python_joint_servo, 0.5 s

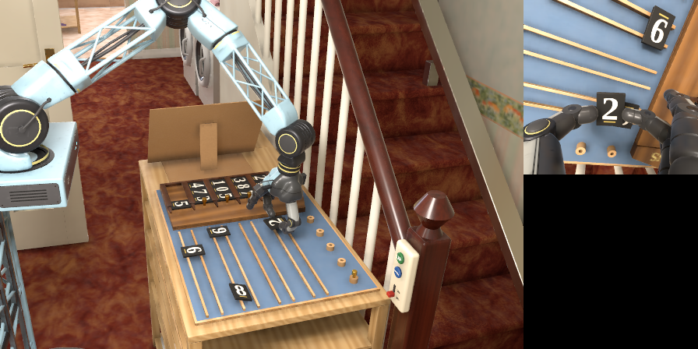R joints -25 57 -40 98 -128 -54 26, 718 -11 59, -11 13 -99, -36 92 16, 36, tips 0 -32 158, 30 97 176, 0 28 160, -30 97 175. Torso joints 638. Camera 387 -1372 936, 18 87 -46, 98 -19 3
arm.servo_j([-0.428, 0.998, -0.706, 1.719, -2.226, -0.946, 0.454])
arm.gripper.move(0.036)
arm.move_thumb(0.000, -0.032, 0.158)
arm.move_index(0.030, 0.097, 0.176)
arm.move_middle(0.000, 0.028, 0.160)
arm.move_ring(-0.030, 0.097, 0.175)
torso.move(0.638)

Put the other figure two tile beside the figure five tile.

arm.servo_j([-0.609, 0.909, -0.795, 2.070, -1.844, -0.759, 1.172])
arm.gripper.move(0.022)
arm.move_thumb(0.000, -0.028, 0.157)
arm.move_index(0.030, 0.099, 0.174)
arm.move_middle(0.000, 0.022, 0.158)
arm.move_ring(-0.030, 0.099, 0.175)
